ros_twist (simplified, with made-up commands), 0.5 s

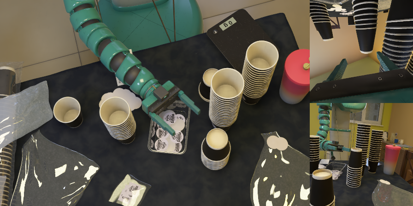R 766 52 188, 83 55 10, -53 83 -16, 89. Camera 1209 -1 1596, -34 -1 -94, 18 98 -8

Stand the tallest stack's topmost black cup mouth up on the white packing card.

twist: {linear: {x: 0.026, y: 0.022, z: -0.002}, angular: {x: 0.02, y: 0.09, z: 0.12}}
gripper: {position: 0.084}
